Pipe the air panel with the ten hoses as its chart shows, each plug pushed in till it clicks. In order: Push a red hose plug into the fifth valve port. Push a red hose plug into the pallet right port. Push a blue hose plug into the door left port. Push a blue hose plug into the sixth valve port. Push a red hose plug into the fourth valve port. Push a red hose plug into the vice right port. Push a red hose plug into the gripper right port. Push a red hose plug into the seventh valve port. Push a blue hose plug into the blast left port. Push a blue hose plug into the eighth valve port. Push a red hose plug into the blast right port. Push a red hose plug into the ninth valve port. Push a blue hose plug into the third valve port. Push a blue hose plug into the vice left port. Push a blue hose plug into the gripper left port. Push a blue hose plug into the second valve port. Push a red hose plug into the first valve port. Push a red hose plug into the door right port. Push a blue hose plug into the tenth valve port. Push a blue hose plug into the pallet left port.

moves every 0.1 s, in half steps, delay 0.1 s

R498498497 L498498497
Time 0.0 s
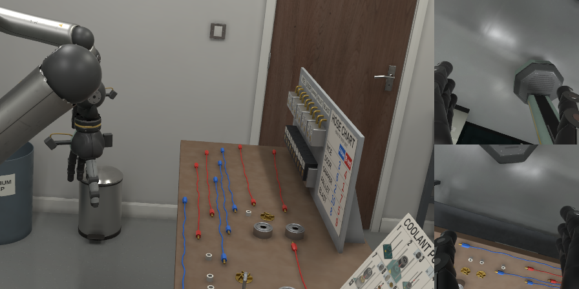C520 R438644558499600500456499590126t500425645i523574647m500574647r477574647e446557483 L412649671500600500545500411126t500576645i523426647m500426647r477426647e339564655

Li500498499r500498499
Li500490495r500490495
Li500486493r500486493
Li500480489r500480489
Li500485491r500485491
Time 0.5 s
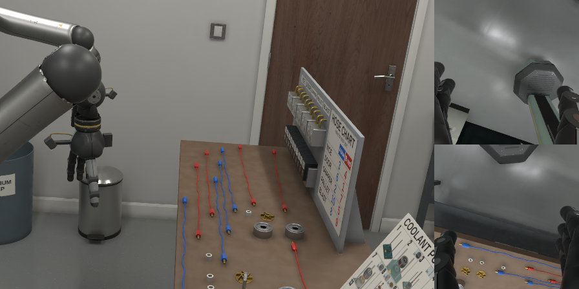C520 R438644558499600500456499590126t500425645i523574647m500574647r477574647e446557483 L412649671500600500545500411126t500576645i523412640m500426647r477412640e339564655

Li500487491r500487491
Li500491493r500491493
hold
hold
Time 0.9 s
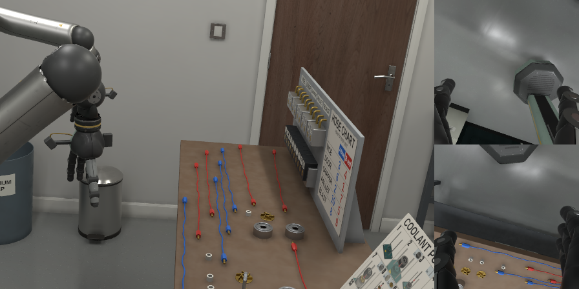C520 R438644558499600500456499590126t500425645i523574647m500574647r477574647e446557484 L412649671500600500545500411126t500576645i523398630m500426647r477398630e339564655

Ri500503499r500503499
Ri500511495r500511495
Ri500517491r500517491
Ri500521487r500521487
Ri500517489r500517489
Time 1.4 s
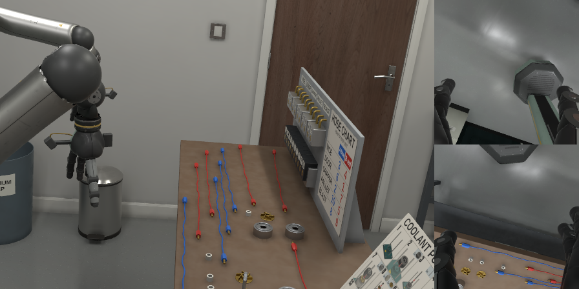C520 R438644558499600500456499590126t500425645i523589639m500574647r477589639e446557484 L412649671500600500545500411126t500576645i523398630m500426647r477398630e339564655

Ri500511492r500511492
Ri500507494r500507494
hold
hold
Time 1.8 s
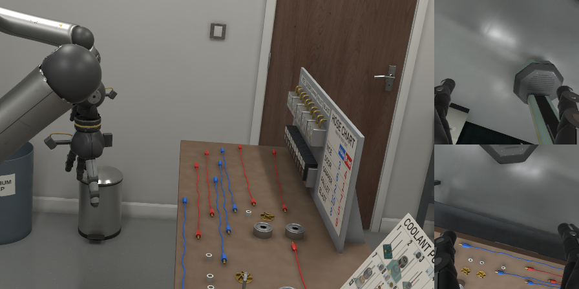C520 R438644558499600500456499590126t500424645i523601630m500574647r477601630e446557483 L412649671500600500545500411126t500576645i523398630m500426647r477398630e339564655

R501496497 L501494497
R501488497e501490502 L501486497e506490499
R498478497e501478502 L498476497e504478500
R498468497e502468503 L498466497e504466500
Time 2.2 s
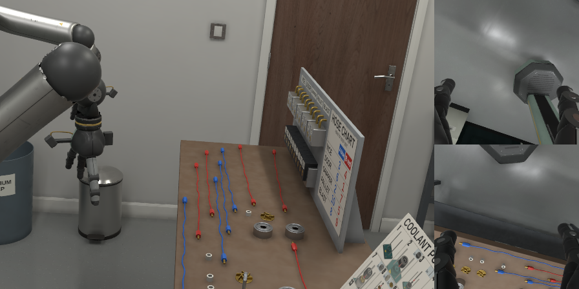C520 R438641558499600500456499590126t500424645i523602629m500574647r477602629e446555483 L412646671500600500545500411126t500576645i523398630m500426647r477398630e339561655

R498460497e501464502 L498458497e506462499
R498450497e498458501 L498448497e505456497
R498450497e498458501 L498450497e505456497
R499454498e501460502 L499454498e506458499
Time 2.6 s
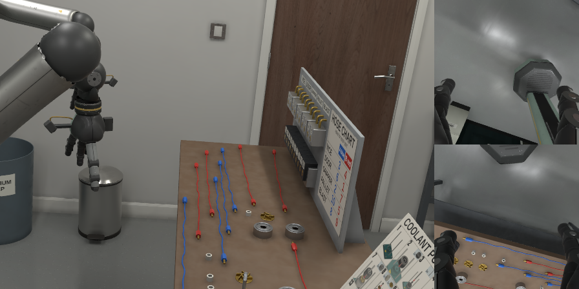C520 R438631558499600500456499590126t500424645i523602629m500574647r477602629e446545483 L412636671500600500545500411126t500576645i523398630m500426647r477398630e339552654

R499458498e501460502 L501456497e507460500
R499458498e501460502 L501458497e507460500
R500458496e501460502 L498458497e506460499
R500460496e501462502 L498458497e504460500
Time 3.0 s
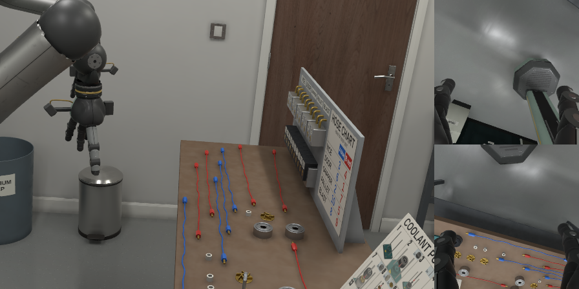C520 R438622559499600500456499590126t500424645i523602629m500574647r477602629e446536483 L412627671500600500545500411126t500576645i523398630m500426647r477398630e339543654

R498460497e501462502 L498458497e504460500
R498460497e502462503 L498460497e505462501
R498458497e502460503 L498458497e505460501
R498458497e501460502 L498456497e506458499
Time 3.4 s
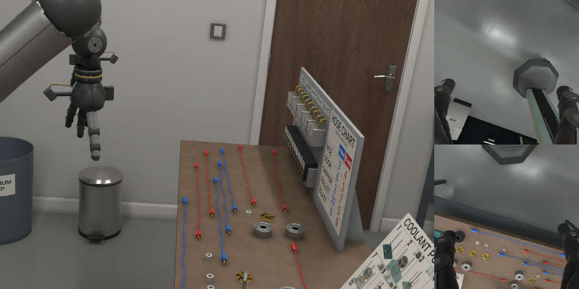C520 R438613558499600500456500590126t500424645i523602629m500574647r477602629e446527483 L412618671500600500545500411126t500576645i523398630m500426647r477398630e339534654

R499458498e501462502 L498456497e506460499
R500460496e501462502 L500458496e506462499
R500462496e501462502 L500460496e507462500
R498460497e501462502 L498460497e507460500
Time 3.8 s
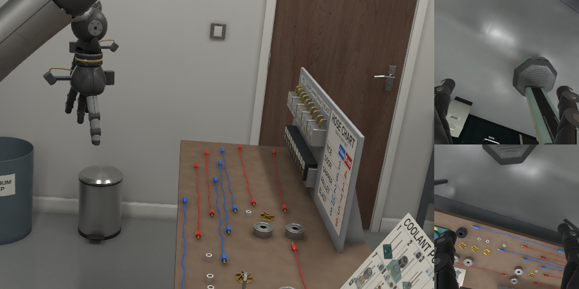C520 R438604558499600500456499590126t500424645i523602629m500574647r477602629e446518483 L412609671500600500545500411126t500576645i523398630m500426647r477398630e339525654

R499460498e502462503 L499460498e506460499
R498460497e502462503 L499460498e507460500
R498462497e502462503 L498460497e505462501
R498464497e504462502 L500462496e505464501
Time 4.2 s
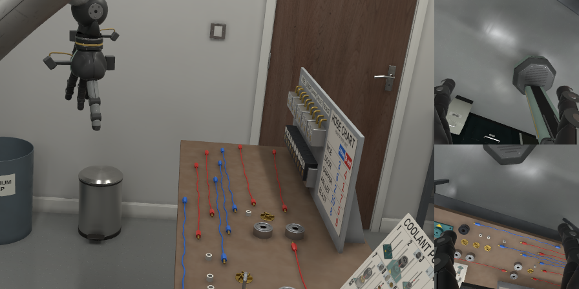C520 R438596559499600500456499590126t500424645i523602629m500574647r477602629e446510483 L412600671500600500545500411126t500576645i523398630m500426647r477398630e339516654

R498474497e505468504 L500472496e507468503
R500486496e504482502 L498484497e505482501
hold
hold
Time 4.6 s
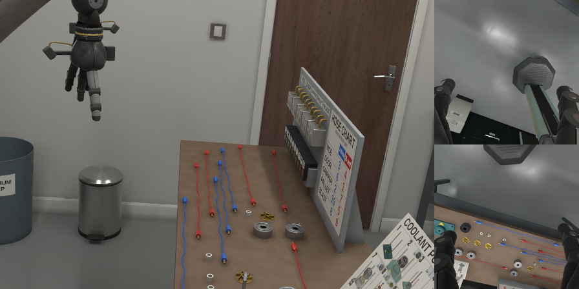C520 R438592558499600500456499590126t500424645i523602629m500574647r477602629e446505484 L412597671500600500545500411126t500576645i523398630m500426647r477398630e339512655

hold
R498496497
hold
R500498493500502500500t500503500m500498500 Lt500497500m500503500
R506500487502506499500t500506500m500494500e499498491 L500496496t500494500m500506500
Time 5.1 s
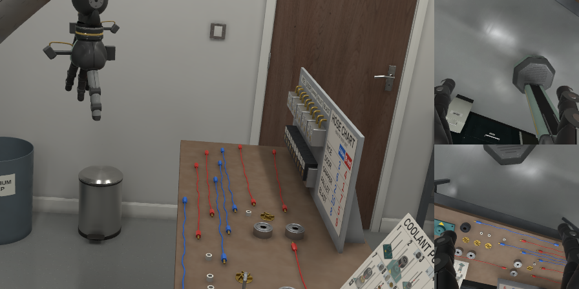C520 R438592558499600500456499590126t500425645i523602629m500574647r477602629e446505483 L412597671500600500545500411126t500575645i523398630m500426647r477398630e339512655

R516504472502514499500t500509500m500491500e495494473 L500494496t500491500m500509500
R535508446503530501500t500510500m500490500e501502443 L500492496t500490500m500510500
R552512423504544500500t500510500m500490500e511518421 L498492497t500490500m500511500
R562516409506554499500t500508500m500489500e515530407 L499494494t500492500m500511500
